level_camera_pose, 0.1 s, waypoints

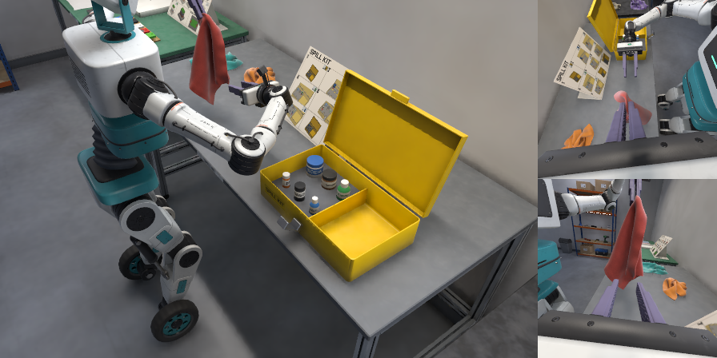R -115 763 1387, -57 27 78, 81 3 58, 41. L -244 571 1555, 40 82 -41, -72 0 -69, 7. Base. Camera 994, -1 65 76, 100 1 0
R471691597443527578581503558041 L439643639540582459428500431007 B500500500

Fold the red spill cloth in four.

R471695606434512575575501566045 L439643639540582459428500431006
